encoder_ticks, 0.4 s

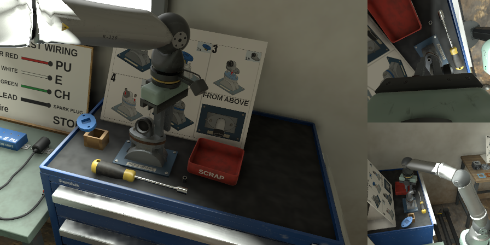R joints 14 22 -30 82 11 79 68, 462 -311 106, 0 0 -100, -92 39 0, 17. Torso joints 431. Camera -94 -447 522, 81 13 -57, 23 -97 11
2212,2297,1705,2981,2170,2947,2821,17,431

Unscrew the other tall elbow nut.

2210,2298,1707,2997,2171,2931,2819,0,431
